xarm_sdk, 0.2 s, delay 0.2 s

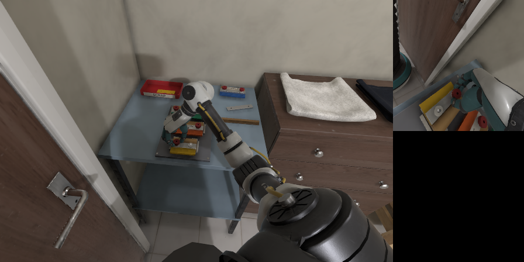R 487 -310 56, 0 0 -100, 34 94 0, 22, tips 16 28 125, 24 65 126, 7 65 125, -10 40 66, -21 39 59. Base. Head -39 44. Camera 70 -57 611, 53 -45 -72, -63 -77 2
arm.set_servo_cartesian([487.3, -310.4, 55.8, -179.8, -0.2, 160.1])
arm.set_gripper_position(194)
arm.move_thumb(15.6, 27.9, 124.9)
arm.move_index(23.6, 64.6, 125.6)
arm.move_middle(6.6, 65.2, 125.2)
arm.move_ring(-9.8, 39.9, 66.0)
arm.move_little(-21.0, 39.1, 59.4)
base.move(0.0, 0.0, 0.0)
head.move(-39.4, 44.2)

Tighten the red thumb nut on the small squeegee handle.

arm.set_servo_cartesian([486.9, -311.0, 56.8, -180.1, 0.0, 161.4])
arm.set_gripper_position(30)
arm.move_thumb(16.6, 45.8, 118.7)
arm.move_index(22.6, 56.8, 122.4)
arm.move_middle(5.6, 56.4, 121.8)
arm.move_ring(-9.7, 39.8, 61.3)
arm.move_little(-20.1, 39.1, 55.9)
head.move(-39.3, 44.2)
